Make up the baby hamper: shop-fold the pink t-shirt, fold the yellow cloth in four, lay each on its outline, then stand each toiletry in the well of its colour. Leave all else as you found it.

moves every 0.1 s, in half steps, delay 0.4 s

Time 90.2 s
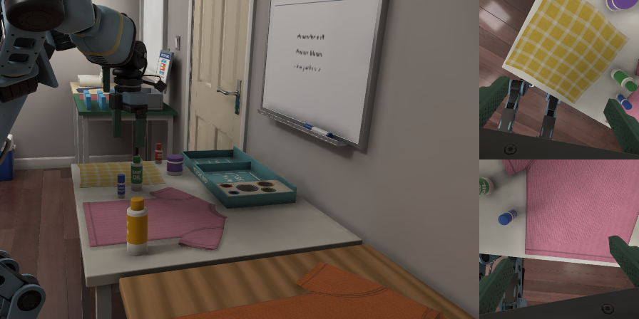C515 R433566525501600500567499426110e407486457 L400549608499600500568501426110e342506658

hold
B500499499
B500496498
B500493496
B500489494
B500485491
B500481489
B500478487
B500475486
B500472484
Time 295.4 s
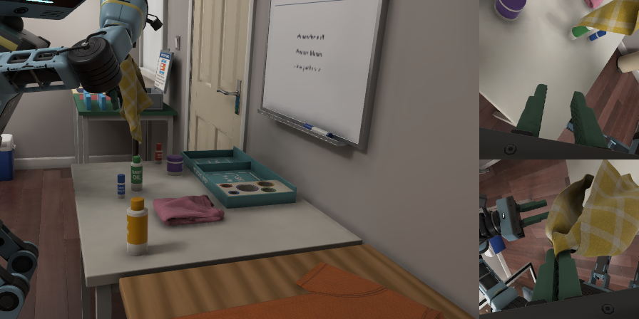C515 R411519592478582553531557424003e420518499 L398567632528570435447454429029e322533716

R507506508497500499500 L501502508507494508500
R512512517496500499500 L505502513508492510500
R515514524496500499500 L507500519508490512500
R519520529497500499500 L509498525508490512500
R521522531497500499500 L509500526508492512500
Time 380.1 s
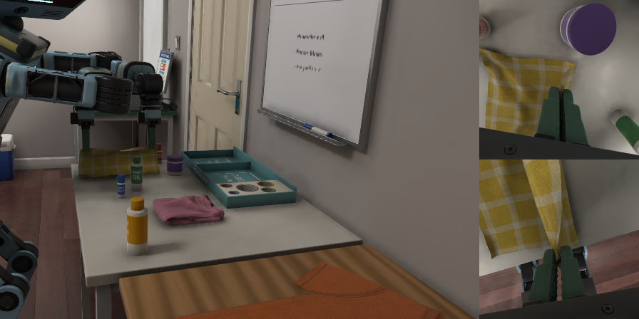C515 R382594594507598484537483409007e419539537 L429595614507599484537483409002e374532680

R498504505496500499500 L498504505496500499500
R496508512493498498500 L495508510493500498500
R492514520493498498500 L492516520493500498500
R490518525493500498500e488490538 L490520525493500498500
R488522527493500498500e484482546 L488522527493500498500
R488524532494500496500e482488546 L488524532493500498500
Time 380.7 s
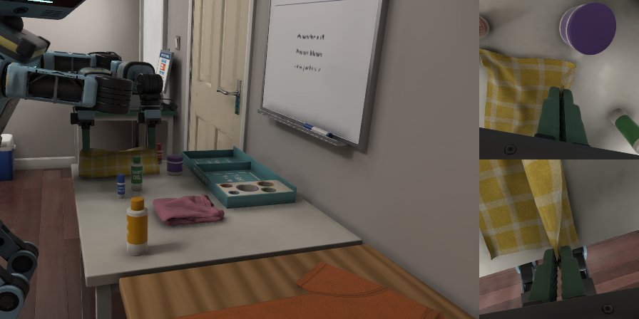C515 R382595594507598482537481409007e418539538 L429595615508598483537481409002e373532681

R489524529494500496500 L487524530492500496500
R490522525495500498500 L490524525492500496500
R492520520496500499500 L490522520
R493522517496500499500 L493520515497500499500
R493522517497500499500 L493520515497500499500
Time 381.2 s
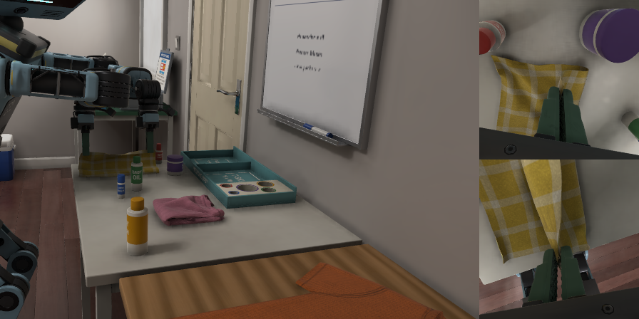C515 R379599600509597477537475411007e415537548 L426600621509597477537475410002e367537688

R493522515497498499500 L493522515496500499500
R494522515497500499500 L494522515496500499500e487506511
R494522513497500497500 L494520513497500499500
R495518510497500497500 L495518510497500497500
R497516510497500499500 L494516508
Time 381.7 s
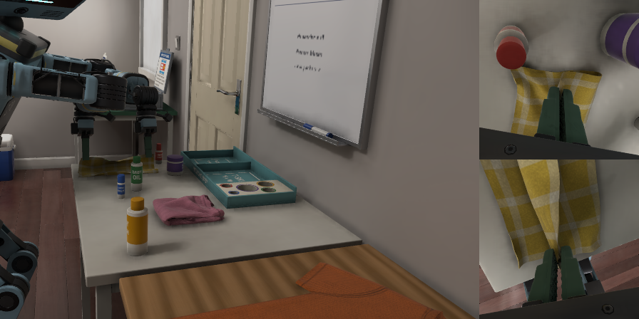C515 R377606607511595472537470412007e410540556 L424607627511595472536470412002e362541693

R498512507497500499500 L498510507496500499500
R498508505497500499500 L499506503496500499500
L499504503
hold
hold
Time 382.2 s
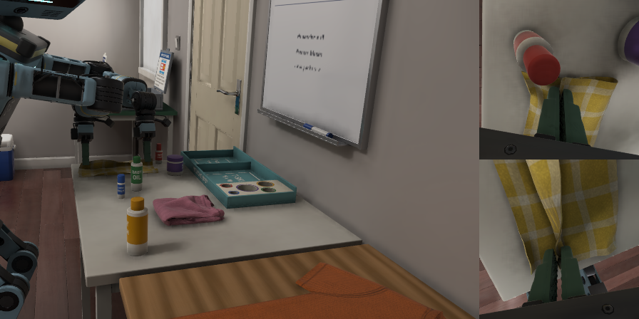C515 R376611610513594469536467413007e407543561 L422612630512594470536467413002e359543696

hold
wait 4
L500500500502500499506
R499500503503500501506 L499502503503500501510
R499502504 L497502503503500501500
R498502505503500501507 L498502505504500501507
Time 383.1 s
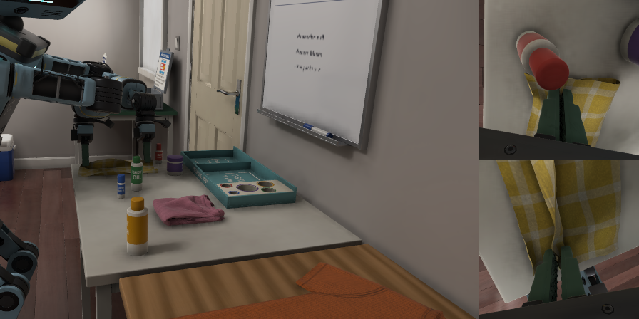C515 R376611610513594469536466413007e406544562 L422612630512594468536466413002e358544697

R496502506503500501500 L496502506
R496502508503500503506 L496502506503500501506
R496502508503500503500 L496502508503500501500
R498502507504500501500 L497502510504500501500
R497502510504500501500 L495502510505500502500
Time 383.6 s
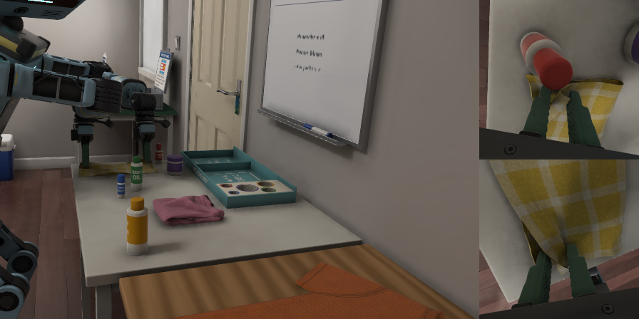C515 R375612611512595470536468412020e406544562 L422613631512595471536468412019e358543697

R496500512505500502500 L495502510505498502500
R494500513505500502500 L496502512505500502500
R494502515505500502500 L494502515505500502500
R494502515505500502500 L493502515505500502500
R494502513507500502500 L494502513507500502500
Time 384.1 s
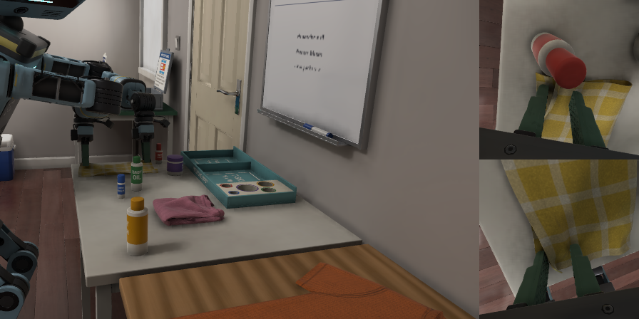C515 R375612613511596473537471412026e406545562 L420613633511596474536471411025e357543697

R495500510507500502500 L495500510507500502500
R496500508505500502500 L496500506505500502500
R499496504505500502500 L497496503505500502500
R499490503505500502500 L499490503505500502500
R500480500507500502500 L499482503505500502500
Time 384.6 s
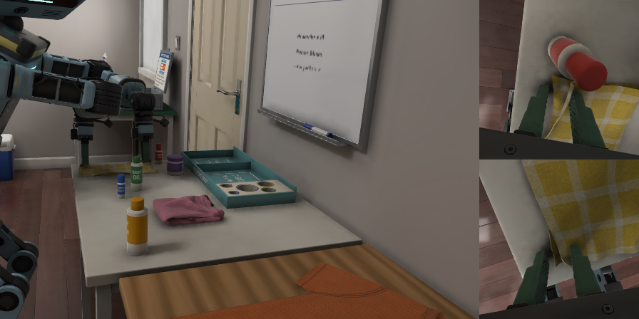C515 R373613617509597479537477410026e405546562 L419614637509597479537477410025e357542698

R497476499507500502503e510482492 L499476503505500502503
R498472501505500502500 L498472501505500502500
R498470501505500502500 L498472501505500502500
R499466492505500502500 L501466497507500502500
R502464480505500502500 L502462495507500502500
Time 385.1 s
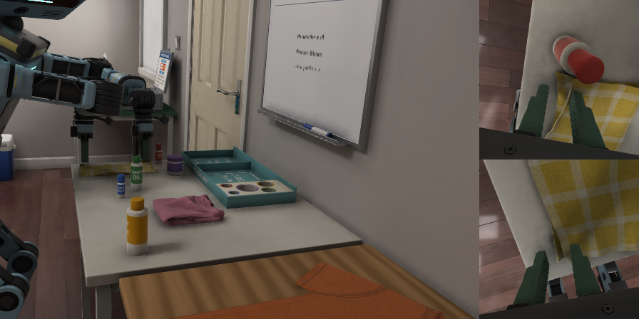C515 R372610618507598483538482409026e406545561 L418612638507598483537482409025e358540697

R505462471505500502500 L505456490506500504500
R505462466505500502503 L504456488506500504503
R505468471505500502500 L504464488505500502500
R503478478505500502500 L503476490505500502500e511478490
R502490487 L503488497
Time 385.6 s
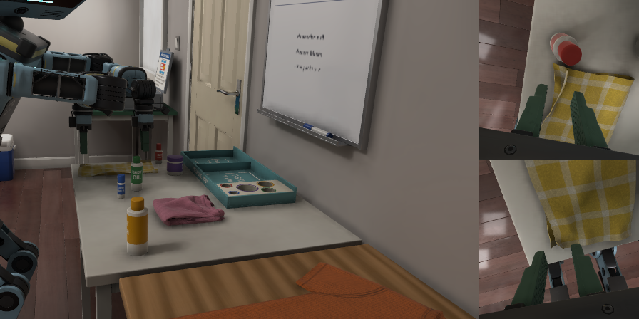C515 R372602616505599489538488408029e410540557 L418603638506599489538488408028e360535696

L502496499
hold
R499500503
hold
R500500500
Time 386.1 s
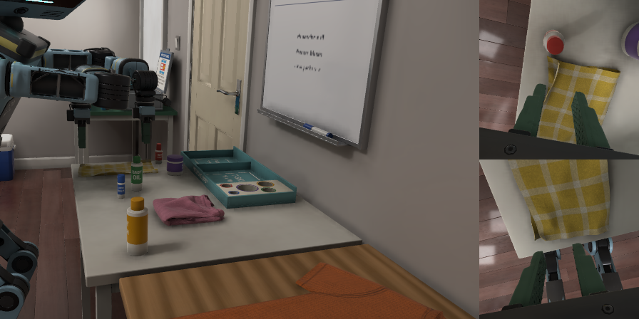C515 R373595609503600493538493408032e414538549 L419595635503600493538493408031e363529693

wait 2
R502504499500500500494 L501504497500500500494
R504508499500500500487 L504508494502500499488
R505512496 L507514489
R505518496503500501494 L509520484500500500493
R506524494 L511526482501500502500
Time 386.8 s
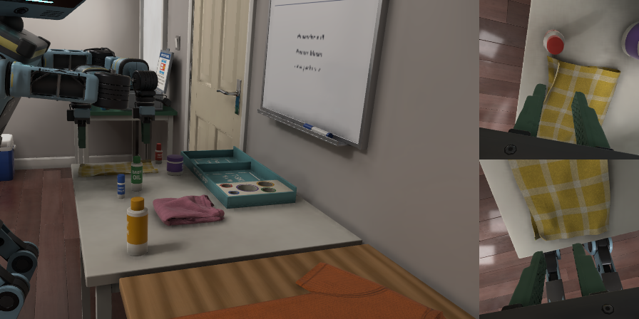C515 R373595609503600493538493408032e414538549 L419595635503600493538493408031e363529693

R508526493502500499495 L511528482501500502496
R509526495 L511528482
R507526495501502502494 L509528484502500499493
R505526496 L506528487
R503524497e501506496 L506526492
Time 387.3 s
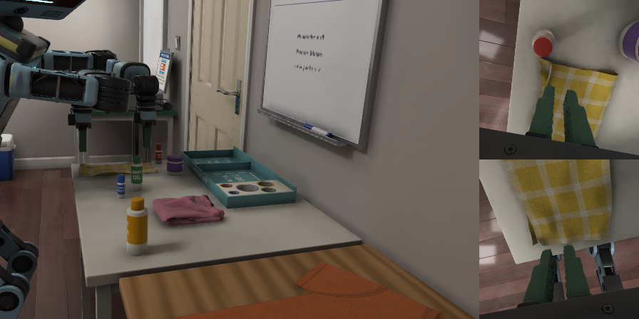C515 R374599608502600494538494408013e415540547 L421599632502600494538494408012e366532690

R500524500 L503526497
R501524502 L500524500
R499524503 L500524500
R499522503 L500520500
R499516503 L498518501
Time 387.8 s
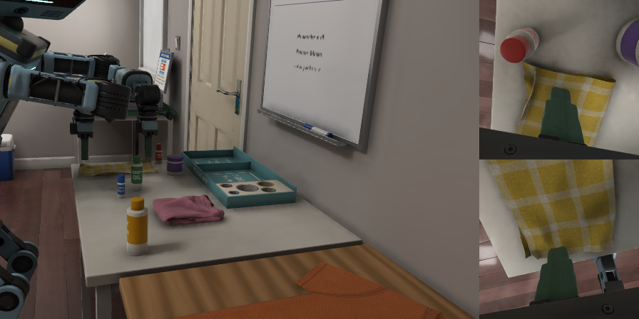C515 R376606607502600495538494408000e415544545 L423607628502600495538495408000e370536686

R499512503 L499514503
R497508503 L498508507
R498506507 L498504507
R496504512 L495502510
R494502515 L494502513
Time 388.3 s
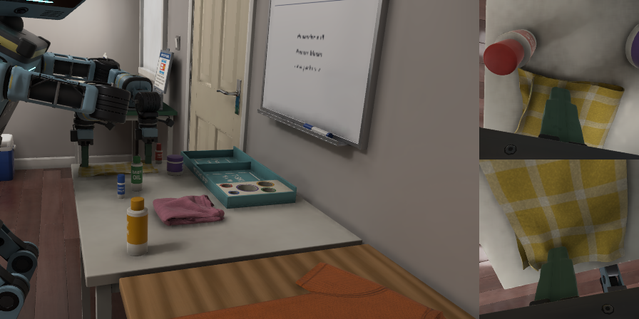C515 R376612608502600495538494408000e414547545 L423613628502600495538495408000e370539685

R493500515 L493502517
R493500517 L493502517
R493502517 L494502515
R493502515 L494500513
R495500510 L495500510
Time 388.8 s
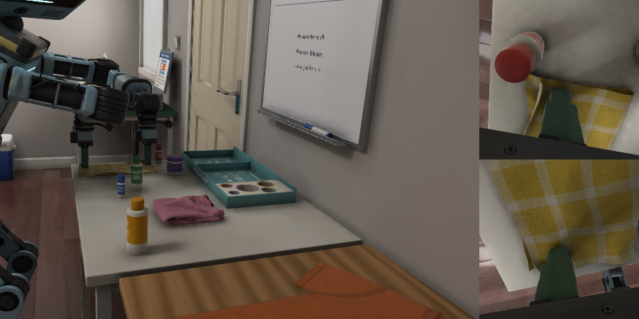C515 R375613610502600495538494408000e413548547 L422614630502600495538495408000e368539687

R498500507 L498500507
hold
hold
R498500501 L498500501
hold
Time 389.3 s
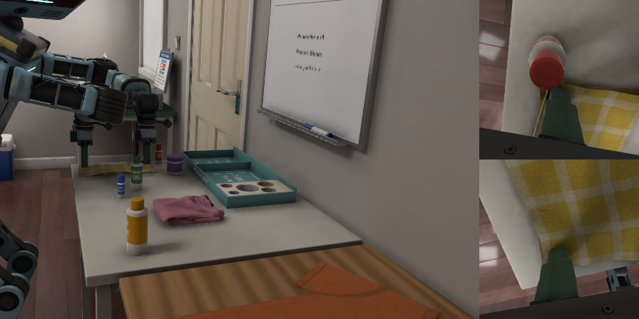C515 R373613614502600495538494408000e411548551 L421614634502600495538495408000e366539689

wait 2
L502502499
R500502500
R500504500 L500504500
R502506499 L500506500
L500506500
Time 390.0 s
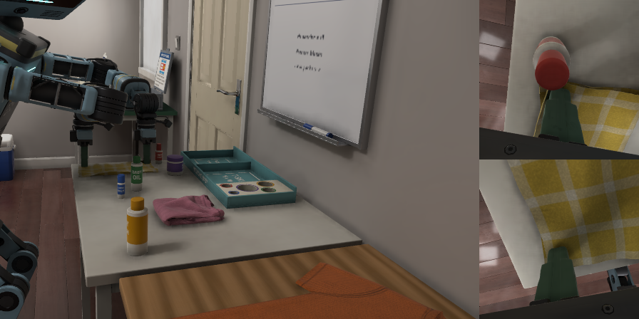C515 R373613614502600495538494408000e411548552 L420614634502600495538495408000e366539690

R500506500 L500506500
hold
R502506499500500500500
hold
L500506500
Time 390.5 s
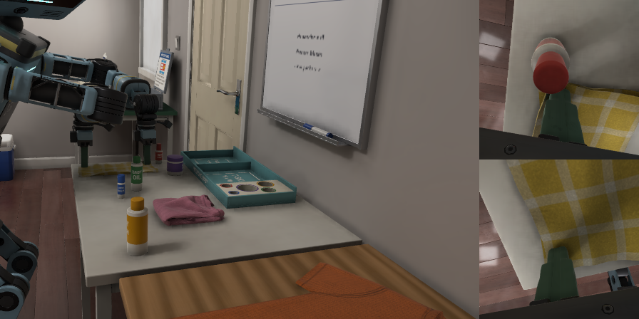C515 R373614614502600495538495408000e411549551 L421615634503600495538495408000e366540689

hold
R501502497 L500502500
R501494497 L500494500
R501480497 L500480500
R501466497 L500466500
R501462497 L498460501
R501466497 L499462503501500502500
R503472497502494499510 L498468501499494503510
R504480494504482501506 L496476499496484501506
